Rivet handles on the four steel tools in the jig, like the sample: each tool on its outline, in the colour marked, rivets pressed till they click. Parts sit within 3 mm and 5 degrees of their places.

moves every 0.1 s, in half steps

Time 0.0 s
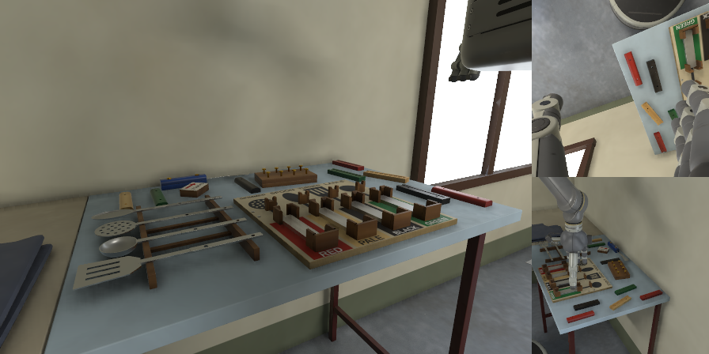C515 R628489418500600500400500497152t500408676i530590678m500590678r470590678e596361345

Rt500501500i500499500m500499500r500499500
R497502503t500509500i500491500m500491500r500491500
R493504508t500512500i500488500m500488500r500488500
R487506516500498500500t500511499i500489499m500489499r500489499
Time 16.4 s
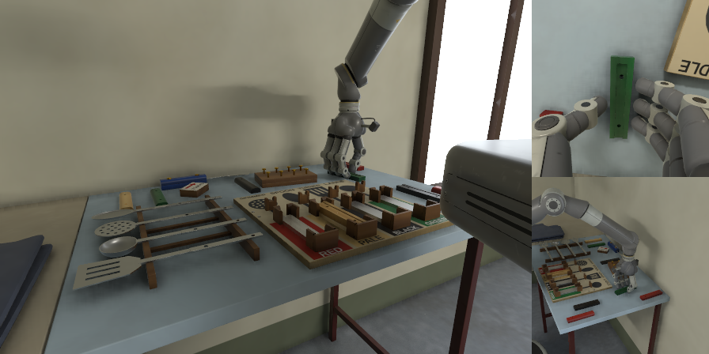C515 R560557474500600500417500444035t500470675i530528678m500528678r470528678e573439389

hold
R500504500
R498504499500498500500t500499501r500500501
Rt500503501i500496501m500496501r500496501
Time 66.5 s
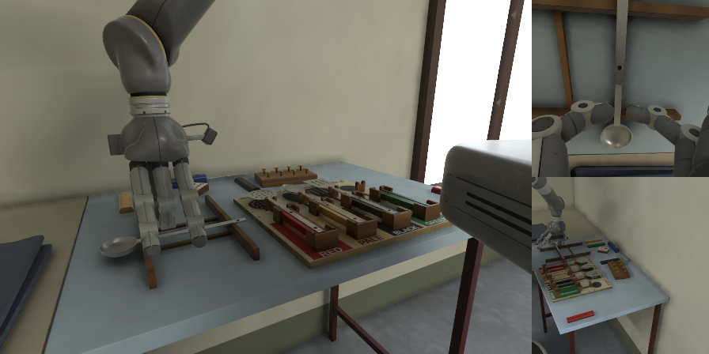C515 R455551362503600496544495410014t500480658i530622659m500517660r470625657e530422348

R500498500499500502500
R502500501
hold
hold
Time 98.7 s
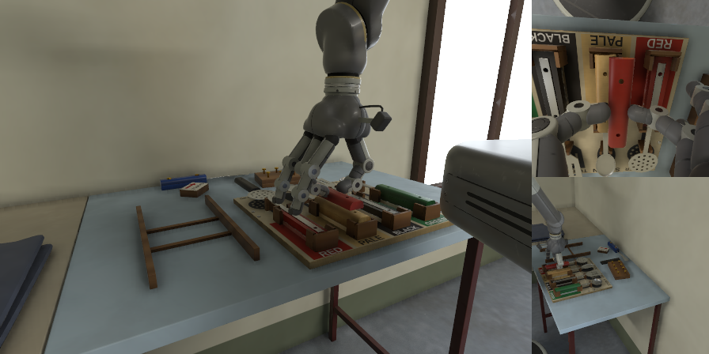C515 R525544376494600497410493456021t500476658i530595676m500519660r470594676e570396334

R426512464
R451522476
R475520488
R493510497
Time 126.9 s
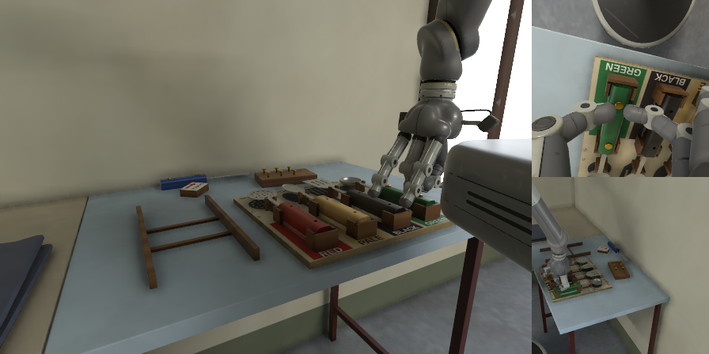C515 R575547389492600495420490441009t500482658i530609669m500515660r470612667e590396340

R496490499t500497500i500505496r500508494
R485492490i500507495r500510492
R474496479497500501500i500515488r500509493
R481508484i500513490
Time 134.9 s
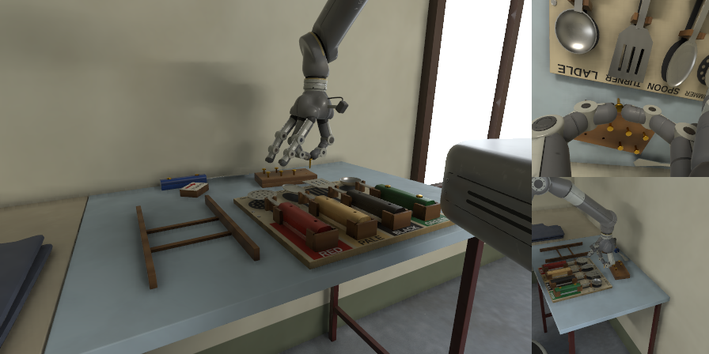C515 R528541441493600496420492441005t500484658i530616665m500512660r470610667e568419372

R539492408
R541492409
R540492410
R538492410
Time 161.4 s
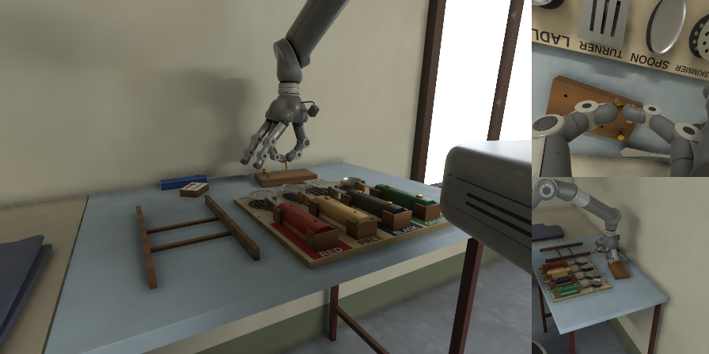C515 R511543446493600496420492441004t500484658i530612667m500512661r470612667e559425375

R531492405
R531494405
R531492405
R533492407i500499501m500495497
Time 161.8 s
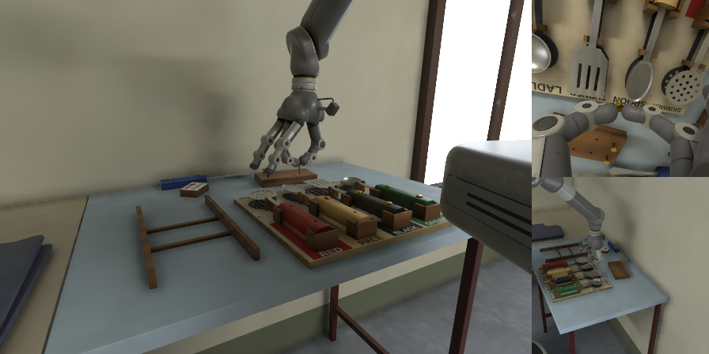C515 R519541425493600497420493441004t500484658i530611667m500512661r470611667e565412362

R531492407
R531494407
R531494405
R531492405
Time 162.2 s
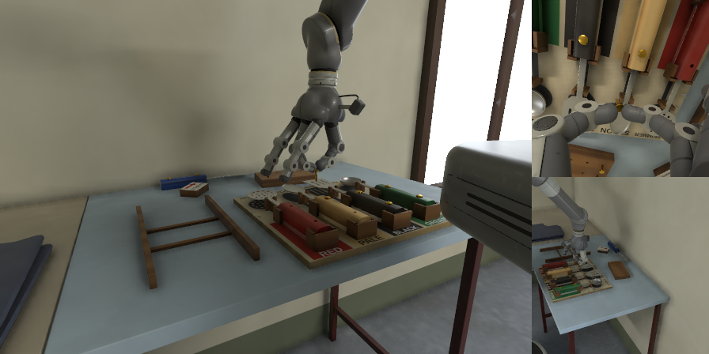C515 R526540404493600496420493441004t500484658i530610668m500512661r470611667e571402349

R531492407
R531494407
R533496407
R530498409
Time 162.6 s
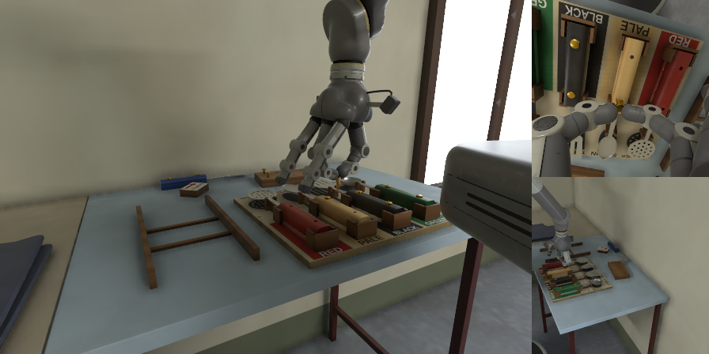C515 R533538383493600496420493441004t500484658i530610668m500512661r470611667e576395334

R526504424
R516516448
R508518473
R504508491
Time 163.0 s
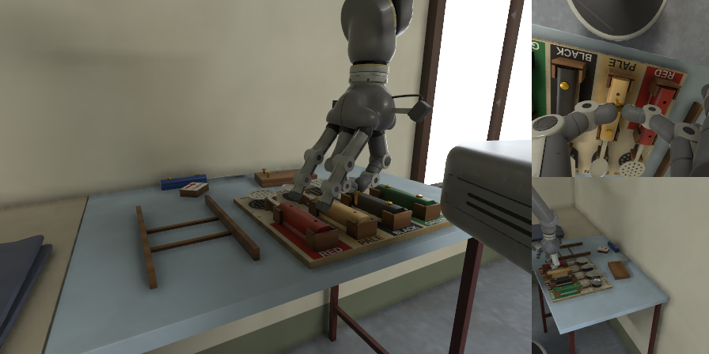C515 R537541371494600496420493441004t500484658i530610668m500512661r470611667e578393327

hold
hold
hold
R499506502494500509500
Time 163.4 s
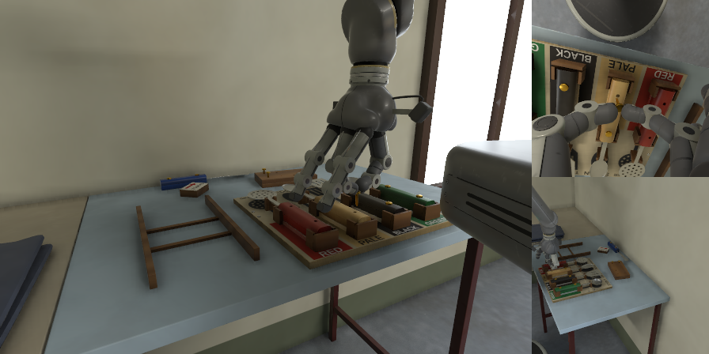C515 R537541371494600496420492441004t500484658i530610668m500512661r470611667e578393327

R499512502490500515500
R501512503494500510500
R500510500499500504500
R499510497
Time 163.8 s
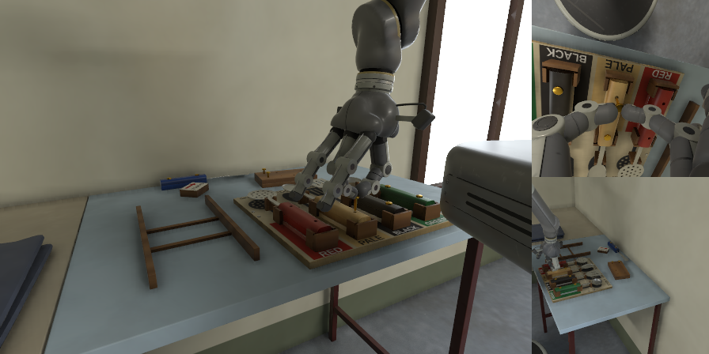C515 R537543371487599491420484442004t500484658i530610668m500512661r470611667e579394332

R500510500
R502506501
hold
hold
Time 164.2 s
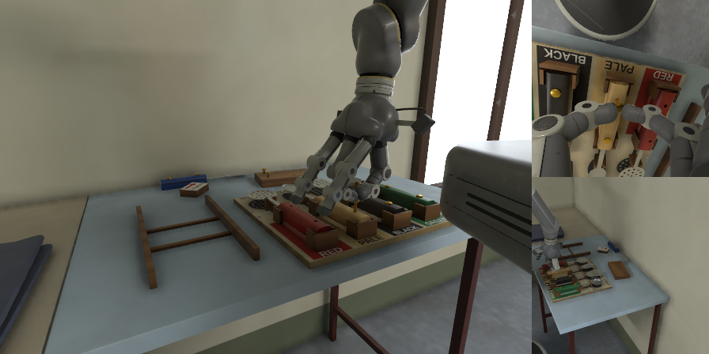C515 R537545371486599491420484442004t500484658i530610668m500512661r470611667e579394333

hold
R500506500
R500512500
R500514500
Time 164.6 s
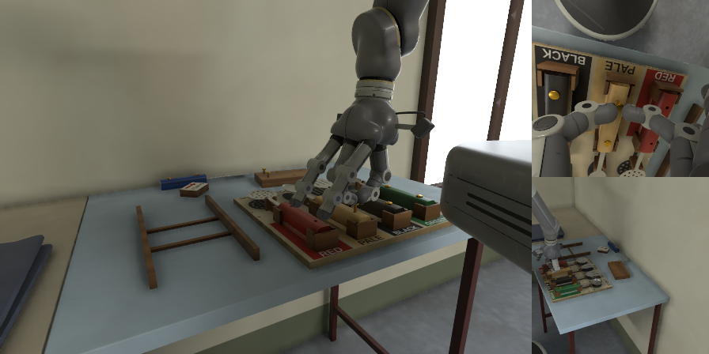C515 R537547371487599491420484442004t500484658i530610668m500512661r470611667e578395334

R500512500t500501500m500496498e489502511
Rm500499499e491500505
R500500500t500499500m500501500
R502496501t500498500m500503500
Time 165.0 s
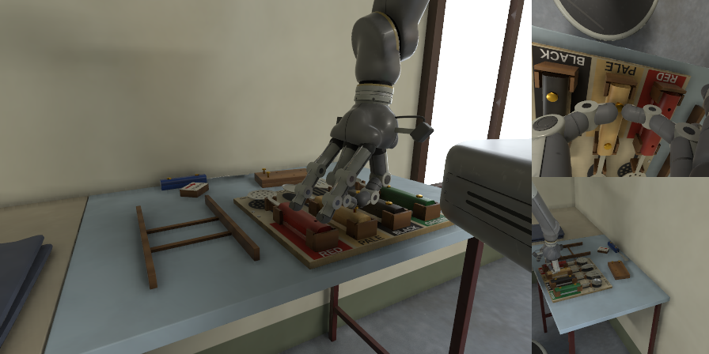C515 R537548371486599491420484442004t500484658i530610668m500512661r470611667e577395336

R500494500t500496500m500504500
R500492500t500495500m500505500
R499490497i500507495m500505500r500507495
R485492488502500494500i500510492r500510493
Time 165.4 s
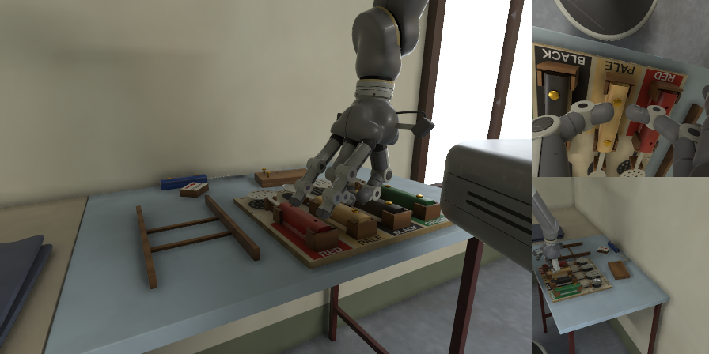C515 R536546370487599491420484442014t500480658i530614666m500517661r470614665e578394334

R472496478506500490500i500511492m500502499r500510492
R478506485i500508494r500507494
R493518495i500505496r500505496
R502526501
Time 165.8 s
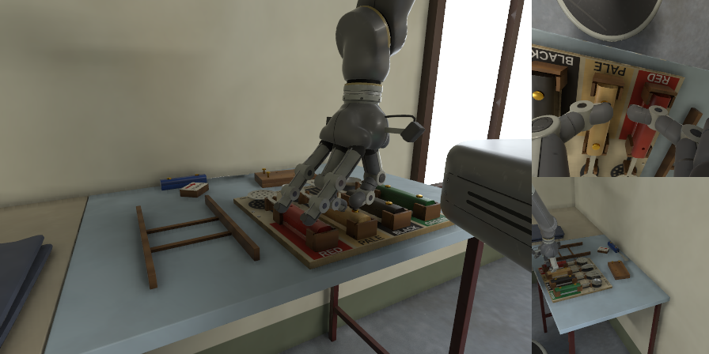C515 R533548368491599494420489441016t500479658i530623658m500519660r470624657e574395333

R500528500
R499528497i500502498
R499532497i500503497
R495530496t500497506
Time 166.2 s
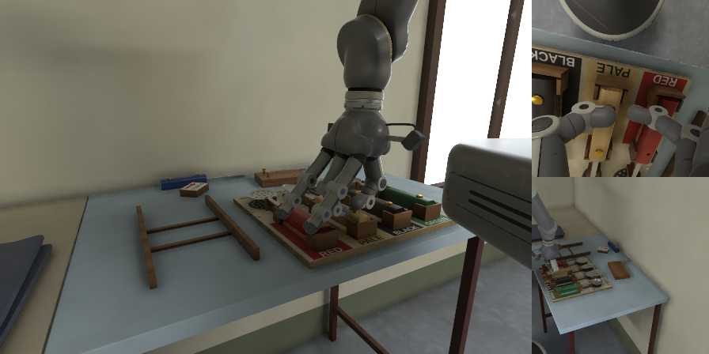C515 R534551369492600495419491442012t500483650i530622659m500519660r470624657e572396336

R494522493t500495508
R494498493t500494510
R492476499t500493511
R481478531497500501500t500494510
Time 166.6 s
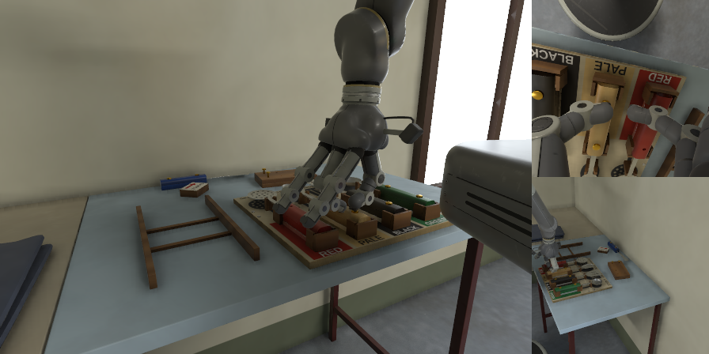C515 R532547369492600495420490441017t500478660i530622659m500519660r470624657e574395334

R467488567t500498503
R459496583t500502498
R463498576t500503496
R480504544
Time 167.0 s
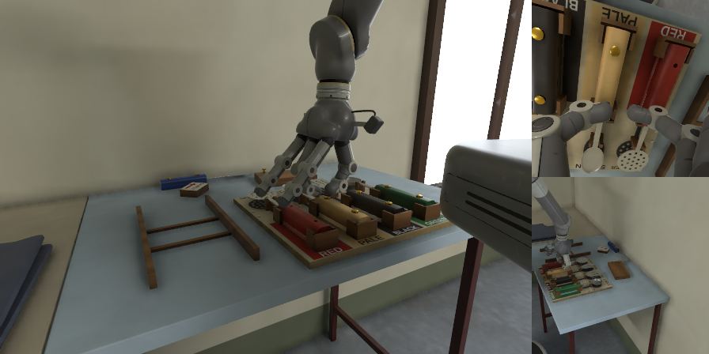C515 R524546385492599494420490441017t500478659i530622659m500519660r470624657e570399343

R494512515t500501498
R500520500
R501524498
R501530498
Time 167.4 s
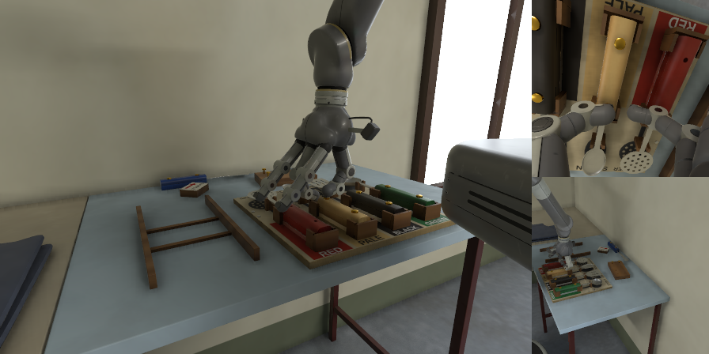C515 R524549386492600495419490442013t500482654i530622659m500519660r470624657e568401346

R497534497
R496530494t500496506
R494522493t500495509
R494498493t500493511
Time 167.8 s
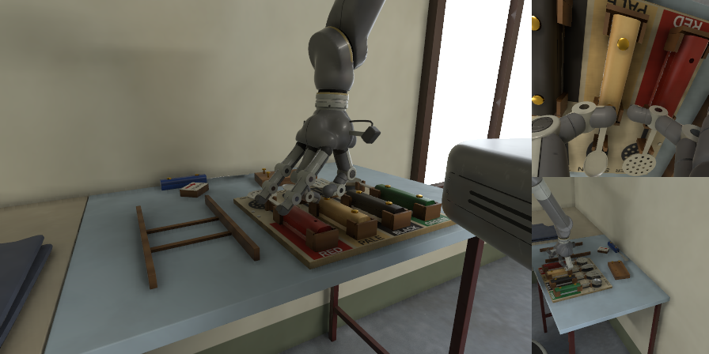C515 R525550386492600495419491442012t500483652i530622659m500519660r470624657e568401347

R494476493t500492512e508490480
R497480497t500493509
R499490497t500497503
Rt500502497
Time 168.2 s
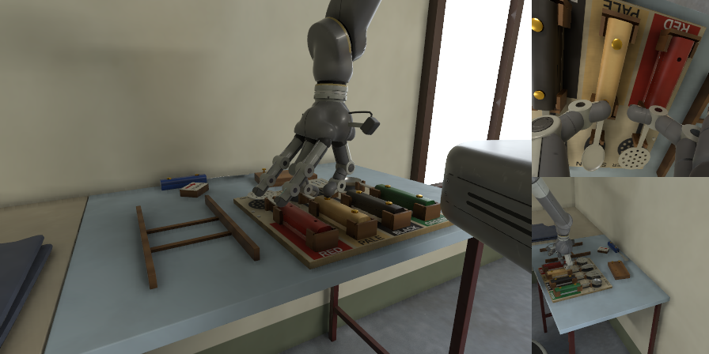C515 R524547386492599494420490442020t500476662i530622659m500519660r470624657e569400343

hold
R499498502t500503496
R496488516
R489478534
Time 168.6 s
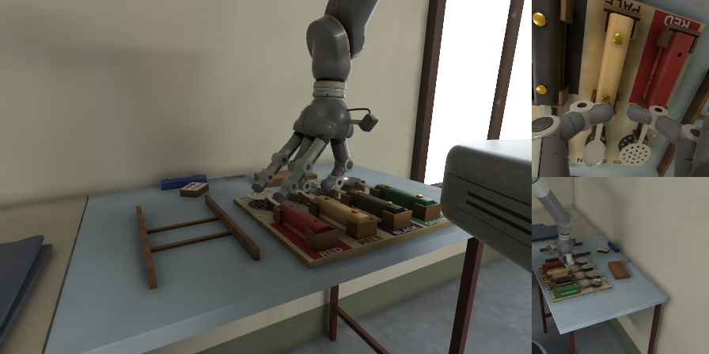C515 R523545388491599494420490441016t500479658i530622659m500519660r470624657e569400344

R478482560
R469494583
R467500594
R466502596501500498500
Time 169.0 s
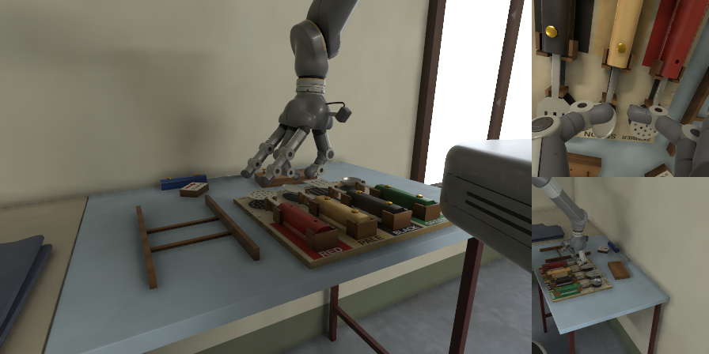C515 R516543406492599493420490442016t500479658i530622659m500519660r470624657e566405352

R467504594
R467504594
R467504594
R467502593e470550544
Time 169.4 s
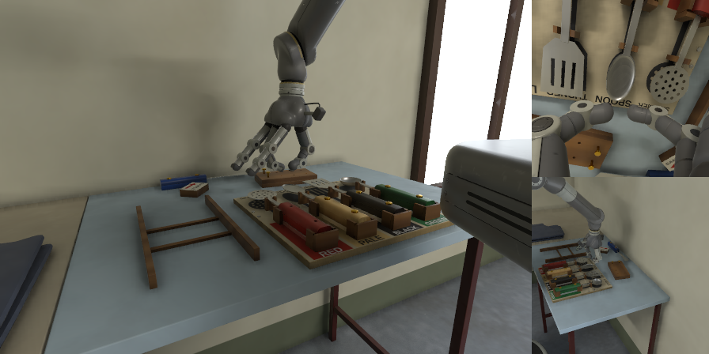C515 R509544428493600493420490441016t500479658i530622659m500519660r470624657e560416365

R467502593504500500500e468554543
R465504594
R465504594
R467504593
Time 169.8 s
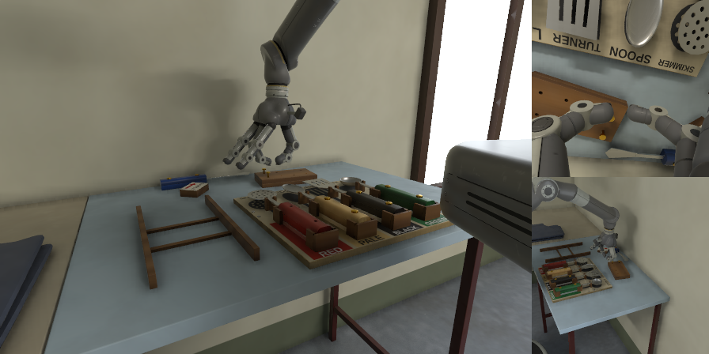C515 R501545448493600494419491441016t500479658i530622659m500519660r470624657e554430376

R469506589503500499500
R471508583
R477516564
R483522543
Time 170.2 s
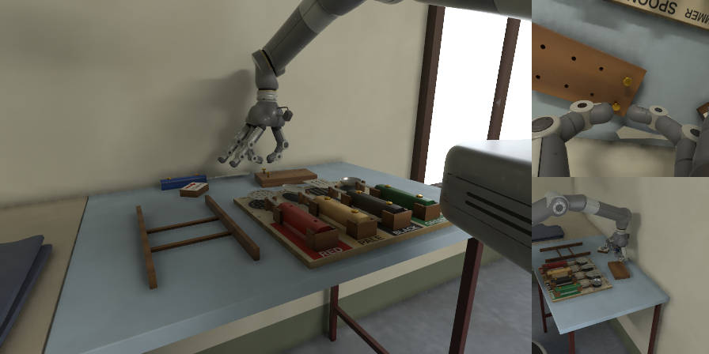C515 R496548464494600494419492441016t500479658i530622659m500519660r470624657e548449385

R491514522
R497504507
hold
hold
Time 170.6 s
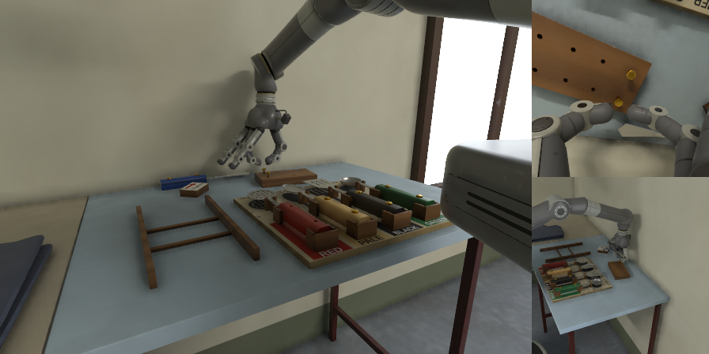C515 R495549466494600495419492441016t500479658i530622659m500519660r470624657e547454387

R500512500
R500522500
R500518500
R500508500
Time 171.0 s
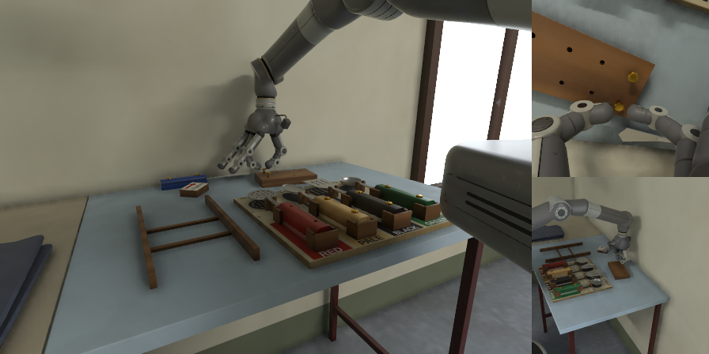C515 R495552466494600495419492441016t500479658i530622659m500519660r470624657e547456387

hold
hold
hold
Rt500504500i500502498m500495500
hold
